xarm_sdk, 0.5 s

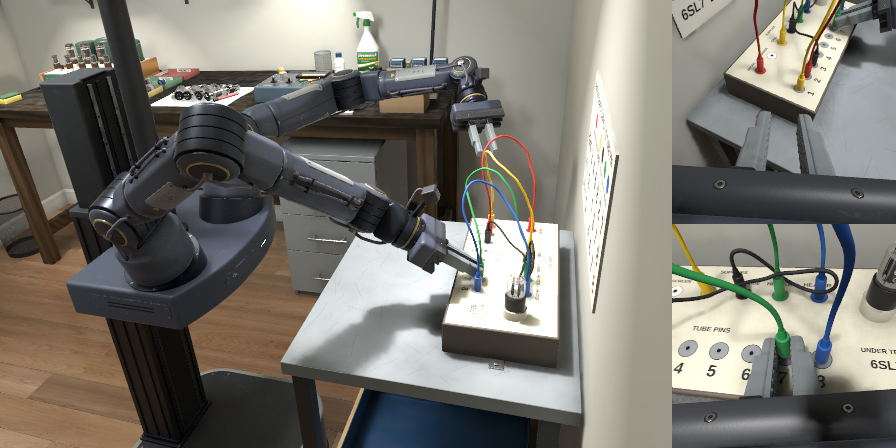R 671 -74 926, 83 15 -54, 17 -98 0, 11. L 653 274 1017, 32 -77 -54, -92 -39 1, 22. Base. Camera 763 -962 1492, -32 82 -47, 94 32 -9
right.set_servo_cartesian([671.2, -74.2, 925.7, 180.0, -57.5, 10.0])
right.set_gripper_position(85)
left.set_servo_cartesian([653.3, 273.9, 1016.6, 179.4, -57.0, -66.7])
left.set_gripper_position(174)
base.move(0.0, 0.0, 0.0)

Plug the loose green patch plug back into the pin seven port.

right.set_servo_cartesian([671.1, -73.5, 908.4, 179.9, -57.5, 10.0])
right.set_gripper_position(0)
left.set_servo_cartesian([653.3, 273.7, 1016.5, 179.2, -57.0, -66.4])
base.move(-0.2, -0.1, 0.0)
